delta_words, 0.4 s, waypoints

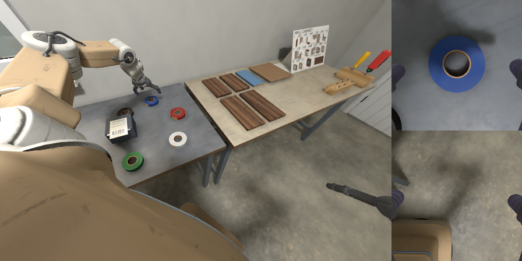R 435 382 74, 30 86 40, 80 0 -59, 113, tips 0 -65 146, 0 64 147. L -284 455 677, -5 87 49, 99 0 11, 113, tips 0 66 146, 0 -64 147. Base. Head 36 50. Camera 536, 0 77 64, 100 0 0

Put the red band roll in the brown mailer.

R away 1 tipaway 0 close 1t500500500 L left 3 down 63 away 10 tipaway 0 close 25t500487500i500513500 B500500500 E499500
